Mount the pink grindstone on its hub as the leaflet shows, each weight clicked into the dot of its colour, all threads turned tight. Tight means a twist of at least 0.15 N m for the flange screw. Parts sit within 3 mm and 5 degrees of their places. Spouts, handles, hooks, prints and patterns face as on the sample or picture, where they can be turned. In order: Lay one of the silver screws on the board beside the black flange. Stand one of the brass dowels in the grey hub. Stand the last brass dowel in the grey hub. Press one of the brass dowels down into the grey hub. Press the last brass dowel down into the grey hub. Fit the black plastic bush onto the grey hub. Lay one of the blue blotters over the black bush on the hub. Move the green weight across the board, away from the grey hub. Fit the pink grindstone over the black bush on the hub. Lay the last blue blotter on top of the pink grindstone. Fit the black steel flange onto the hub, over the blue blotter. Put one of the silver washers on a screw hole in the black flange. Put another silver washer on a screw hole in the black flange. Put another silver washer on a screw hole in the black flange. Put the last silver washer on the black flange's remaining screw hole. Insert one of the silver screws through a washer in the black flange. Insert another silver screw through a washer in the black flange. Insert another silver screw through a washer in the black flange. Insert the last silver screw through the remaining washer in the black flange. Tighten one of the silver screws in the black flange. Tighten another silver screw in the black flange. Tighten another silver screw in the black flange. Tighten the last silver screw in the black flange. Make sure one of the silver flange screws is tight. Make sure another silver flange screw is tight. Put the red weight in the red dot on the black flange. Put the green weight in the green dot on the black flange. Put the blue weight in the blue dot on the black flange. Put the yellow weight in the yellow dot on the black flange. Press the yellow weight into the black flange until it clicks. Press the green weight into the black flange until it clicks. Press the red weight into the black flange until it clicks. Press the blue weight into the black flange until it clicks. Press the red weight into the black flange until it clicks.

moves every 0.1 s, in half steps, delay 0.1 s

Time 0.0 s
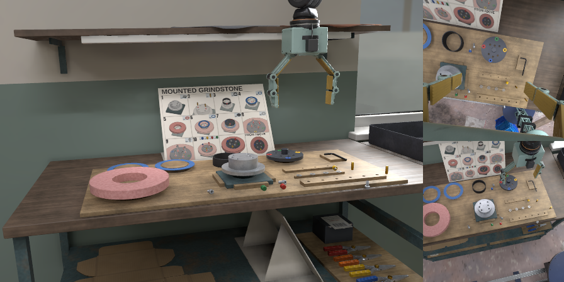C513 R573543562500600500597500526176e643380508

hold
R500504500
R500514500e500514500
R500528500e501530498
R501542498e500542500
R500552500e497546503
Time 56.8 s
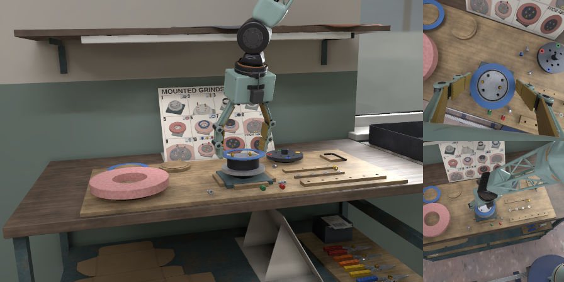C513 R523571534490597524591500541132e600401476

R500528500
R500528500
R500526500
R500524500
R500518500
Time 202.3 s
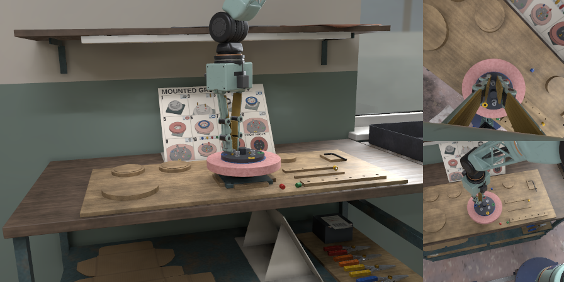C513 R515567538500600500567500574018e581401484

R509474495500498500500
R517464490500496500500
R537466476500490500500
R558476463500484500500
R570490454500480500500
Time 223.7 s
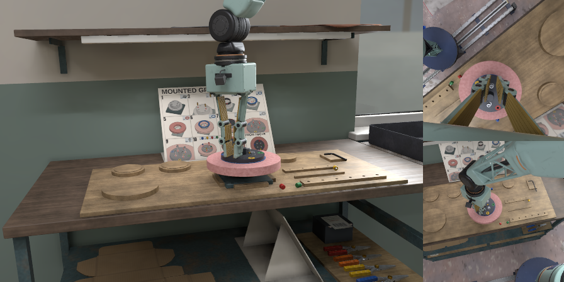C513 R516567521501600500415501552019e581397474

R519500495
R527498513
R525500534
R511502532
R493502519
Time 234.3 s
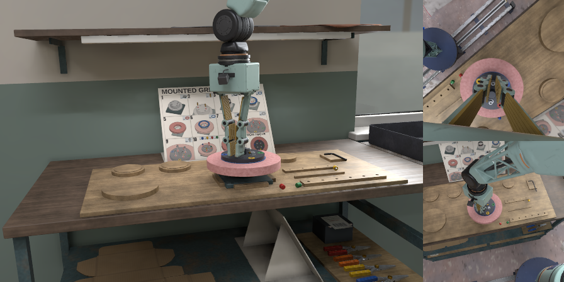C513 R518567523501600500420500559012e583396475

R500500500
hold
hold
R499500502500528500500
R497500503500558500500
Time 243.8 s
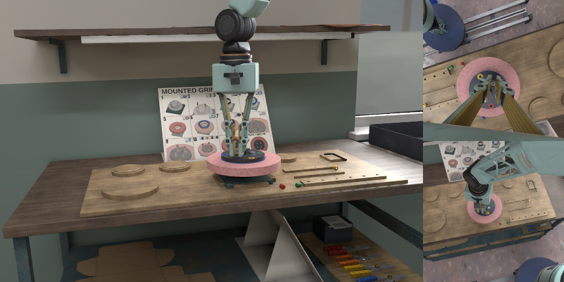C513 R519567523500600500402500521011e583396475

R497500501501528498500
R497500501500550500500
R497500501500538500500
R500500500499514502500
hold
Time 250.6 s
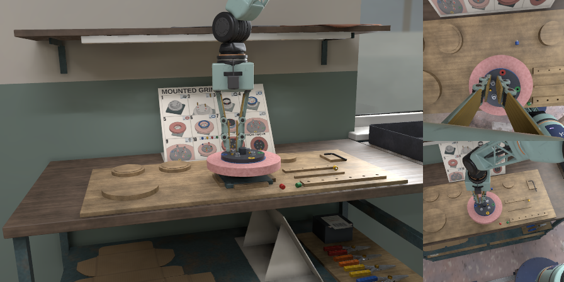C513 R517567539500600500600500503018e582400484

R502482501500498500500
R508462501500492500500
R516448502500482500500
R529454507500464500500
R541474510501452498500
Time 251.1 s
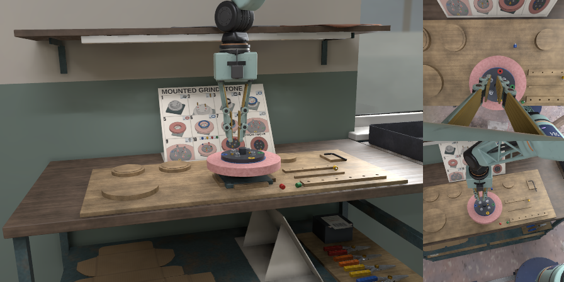C513 R519558539499600500599501513018e586397481

R539506509499454497500
R530532505498466499500
R517548507499480497500
R508546501501492498500
R500532500
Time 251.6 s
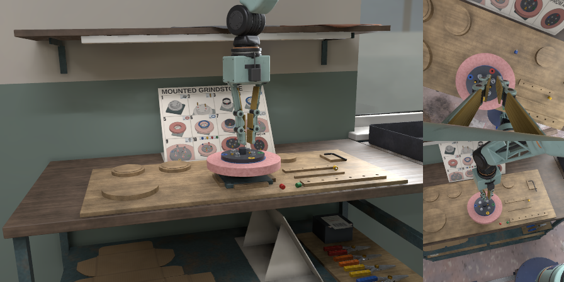C513 R527563541500600499590500543018e589396483

R500516500502500501482
hold
R500502500
hold
hold
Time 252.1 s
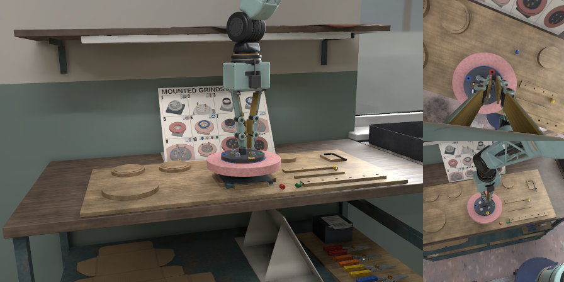C513 R527567541500600500590500543012e587398485

hold
R502500501500536500500
R506500502500570500500
R506500500500584500500
R506500500500584500500
R507500498499582497500
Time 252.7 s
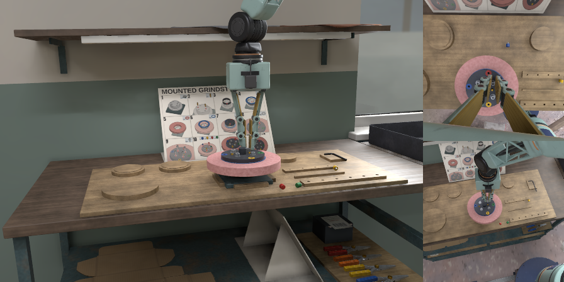C513 R528567542499600500600501503011e588398485

R505500498498582499500
R506500496500582500500
R506500496500582500500
R504500495500580500500
R504500495499580497500
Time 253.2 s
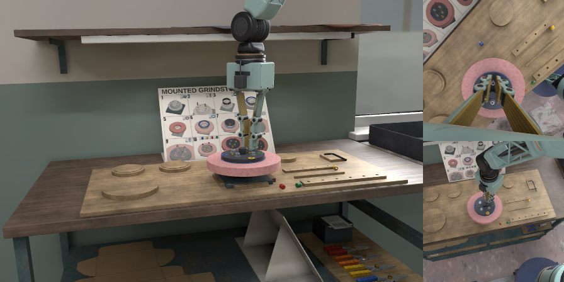C513 R530567541499600500579501439012e589397484

R502500494499580497500
R502500494498580499500
R502500494500574500510
R501500496500548500507
R501500498500518500500
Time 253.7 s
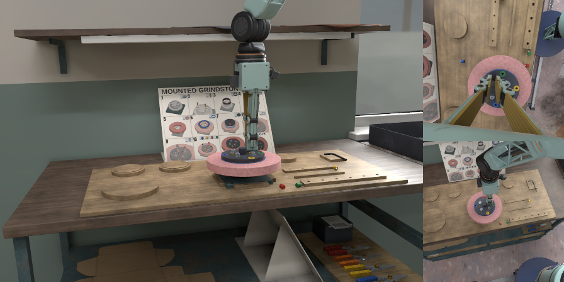C513 R530567539500600500511500401012e589396484

R500500500
hold
hold
hold
R500496500500500500503
R500490500
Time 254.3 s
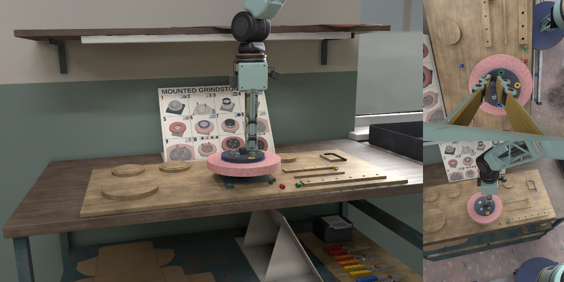C513 R530567539500600500503500400018e589396484

R502480494500494500500
R506474490500484500500
R513478479502468501500
R519488469502452501500
R525494458503436499500
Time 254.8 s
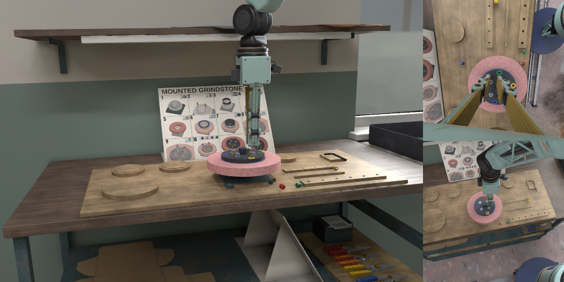C513 R532562537499600501515501401021e593393480

R530498452503426499500
R531500448503422499500
R534500447501422496500
R531500448501422496500
R531498448501422496500
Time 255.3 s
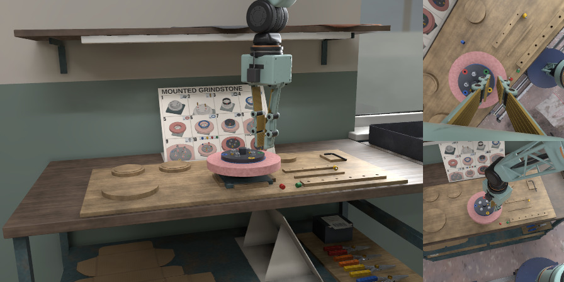C513 R540561524499600504574504433021e599387470

R533500449501422496500
R531504450502422494500
R527514453502428494500
R525526458501438496500
R520544471500454496500
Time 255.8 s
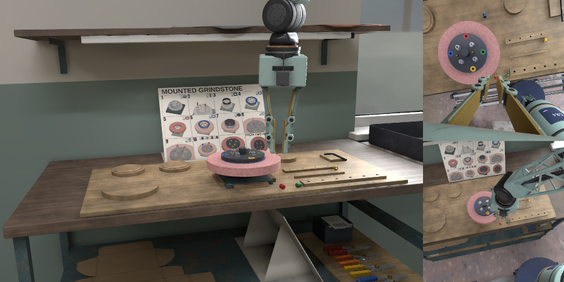C513 R548563510498600507600502498021e604383462

R512554481499472497500
R504556491499488497500
R501544496498496499500
R501530498
R502514501
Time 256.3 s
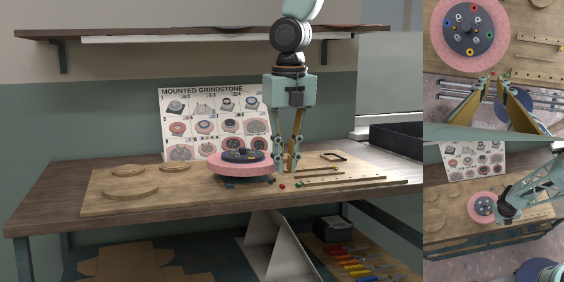C513 R551574506498600507597500523021e597387466

hold
hold
hold
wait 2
R500504500
R498510499
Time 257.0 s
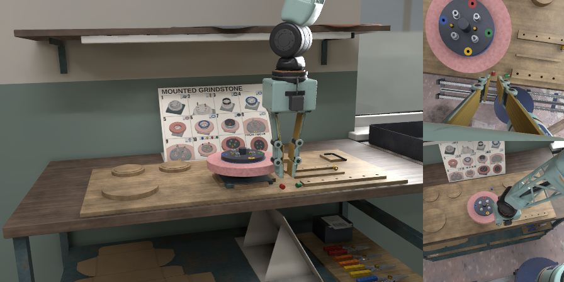C513 R551577506498600506597500523021e595388468

R497522501
R497532501
R497538501502502501500
R497536501
R497524501
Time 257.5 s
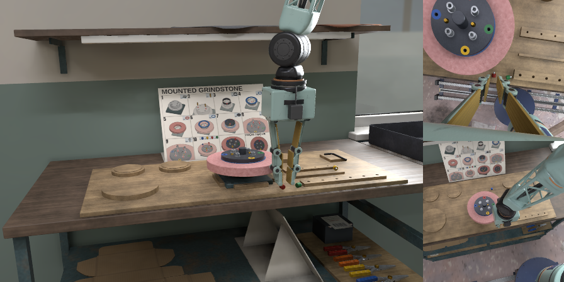C513 R551584506498600506597500523021e590391472

R500512500
R501504498
hold
hold
R500500500500500500479
hold
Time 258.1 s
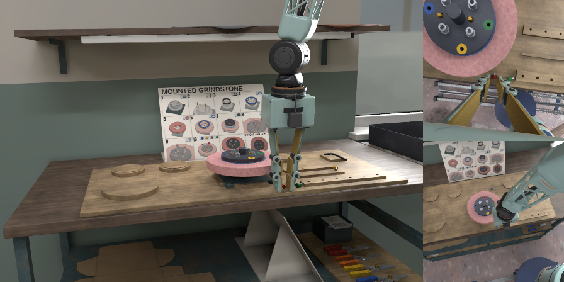C513 R550587506498600507597500522021e587393474

hold
hold
hold
hold
R500494500498502499500
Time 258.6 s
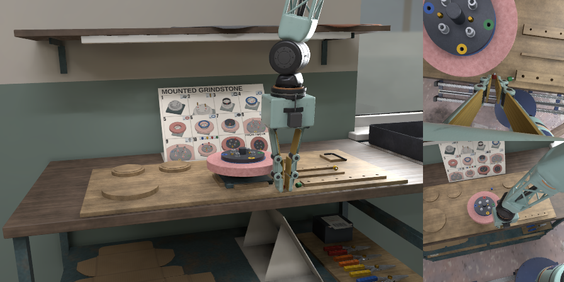C513 R550587506498600507597500522013e587394474

R498484499494506498500
R496464500486514497500
R490446503477522498500
R487424506464532499500
R480412512452540501500
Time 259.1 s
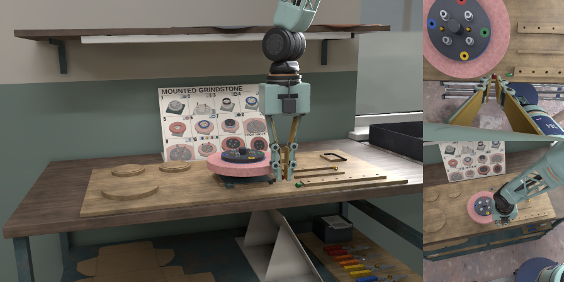C513 R550580506500600499599500512013e592391473

R475414520446544507500
R472428528442544511500
R473448535442544516500
R472468543443544520500
R470484548442542527500
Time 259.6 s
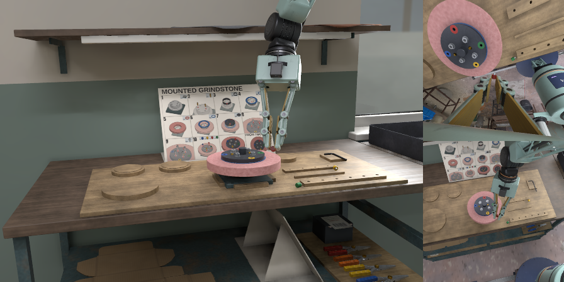C513 R543559513484587453595501469013e601394489

R468494558443542531500
R467498567444544534500
R467500573447542537500
R468502576452542541500
R467506579456540541500
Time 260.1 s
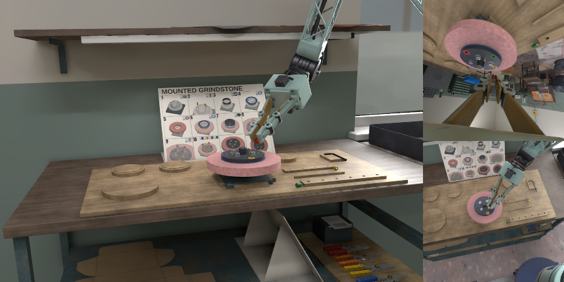C513 R534557529444548432577501437013e606415524

R468514580461538538500
R472524577468534537500
R479532558478526528500
R488534536486518518500
R494526515494512509500
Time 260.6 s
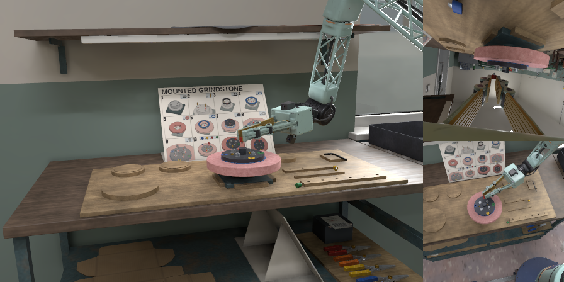C513 R527562547419510442558500419013e610443552

R499514504
R501506498
hold
hold
hold
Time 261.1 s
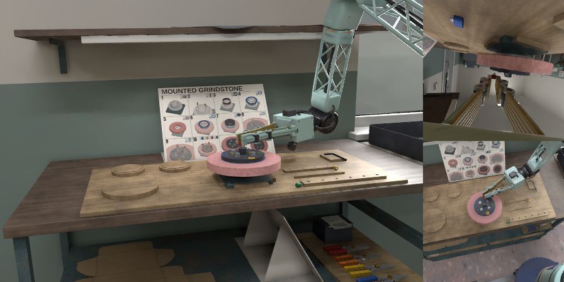C513 R526565548417507445555500416013e610449555

hold
R500502500
R500506500
R500512500
R498514499
R498512499
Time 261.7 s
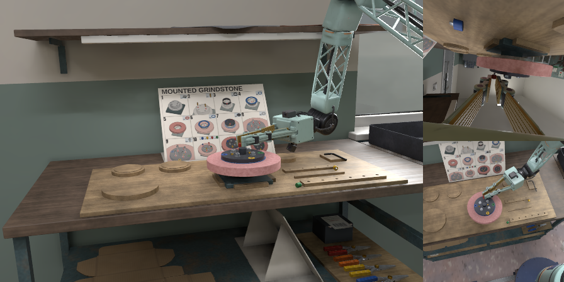C513 R526567548417507445555500417013e610450556

R500508500
hold
hold
hold
R500502500
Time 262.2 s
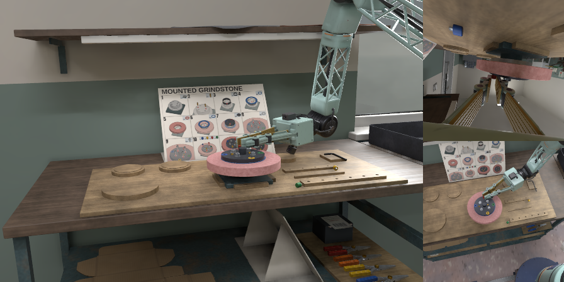C513 R526568548417507445555500417013e609451557

R500504500
R500508500
R498512499
R498514499
R498516499
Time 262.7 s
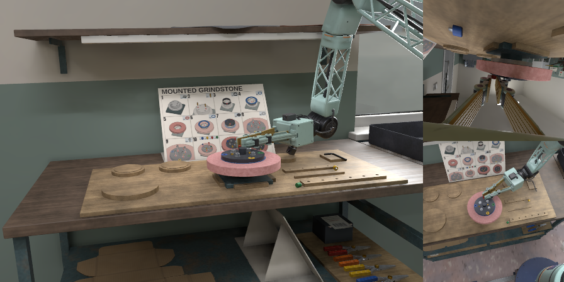C513 R526568548417506445555500417013e609452557

hold
hold
hold
R500506500
R500502500
R500500500
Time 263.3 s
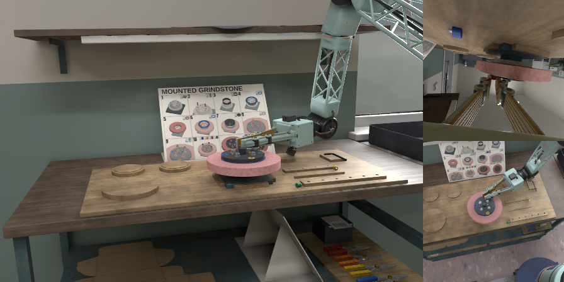C513 R526569548417505445555500417013e609453558

R500498500
hold
hold
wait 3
R500502500
hold
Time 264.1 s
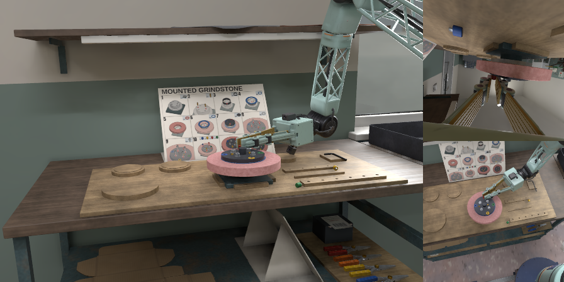C513 R526569548417507445555500417013e609451557

R500502500
hold
hold
R500502500500498500510
R500502500500498500507
hold
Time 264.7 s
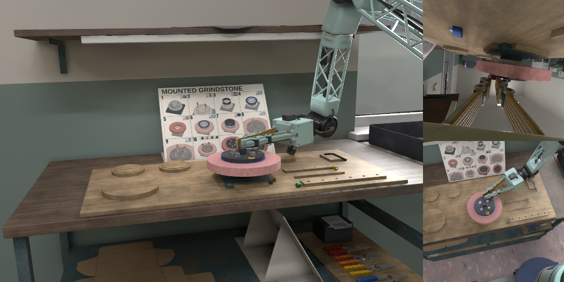C513 R526569548417507445555500417014e609452557

hold
hold
hold
R500496500
R500490500
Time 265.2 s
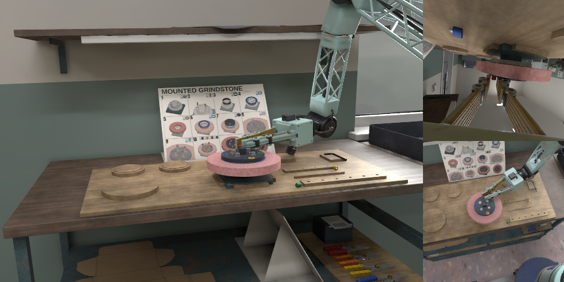C513 R526569548417507444556500417020e609452557

R502478494500500496500
R508460484500496489500
R518452464501490477500
R528462445502482462500
R533470432504478452500
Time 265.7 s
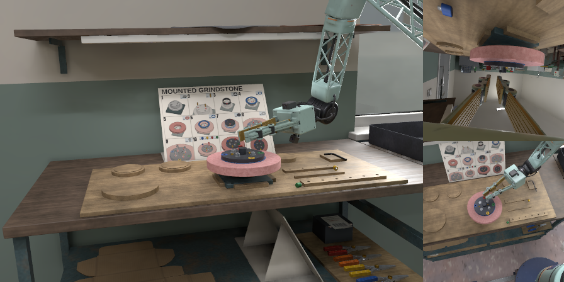C513 R529561543421516441559493419020e611441550

R539484429511478446500
R541496430516480444500
R542502431520480443500
R542502437526480444500
R540500443533482444500
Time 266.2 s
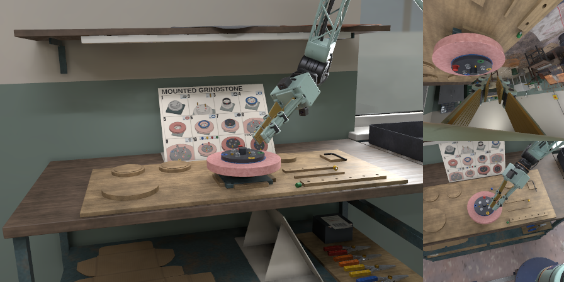C513 R540558524448556435562472427020e610414525

R540502447537486444500
R540504453542488448500
R540506460546490454500
R540516469550494460500
R539530477556496466500
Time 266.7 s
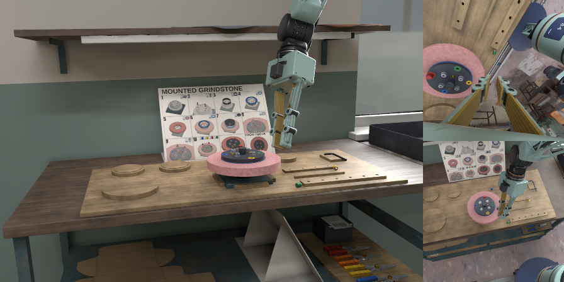C513 R550559513483588455557472423020e606393490

R535546488554498476500
R527560496547498484500
R519562501533500492500
R509552499520500497500
R506534502511500500500
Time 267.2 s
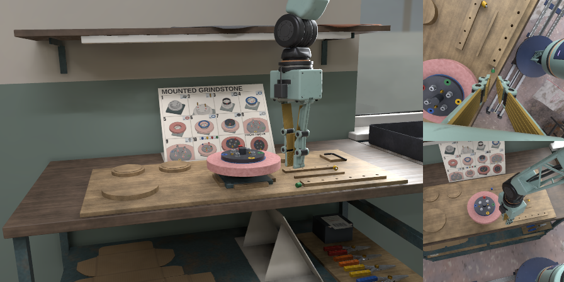C513 R558573509500600497554497416020e602387472

R502520501
R502508501
hold
hold
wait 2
R500504500
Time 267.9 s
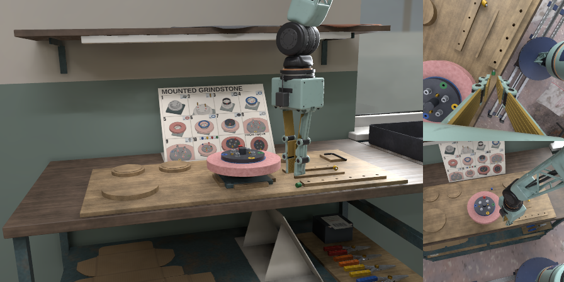C513 R559577510500600500554500416020e599388473

R500510500
R499522502
R499532502
R501538503500498500500
R501536503
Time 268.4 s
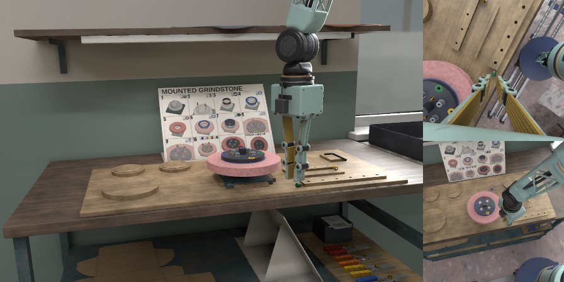C513 R559582510500600500554499416020e596390476

R499524502
R500512500
R500504500
hold
hold
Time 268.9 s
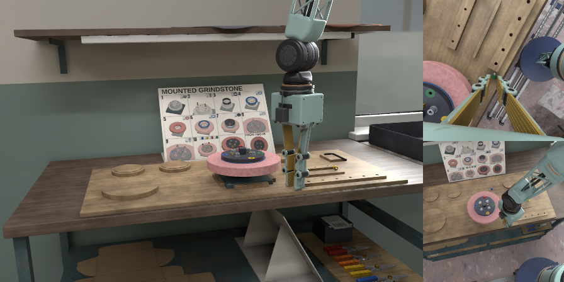C513 R559587510500600500555500416020e592394480

R500498500500500500480
hold
R500500500
hold
hold
hold
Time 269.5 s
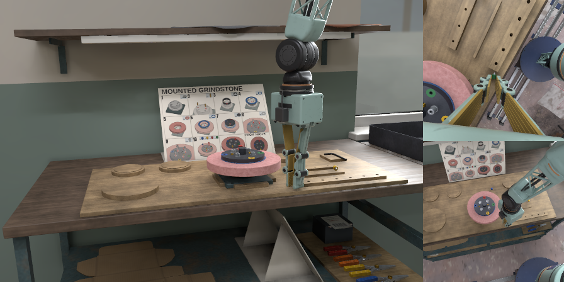C513 R559587510500600500555500416013e592394480

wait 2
R501494498498498499500
R500484496494498498500
R497460492482494497500
R494438489468492498500
R488422491455492504500
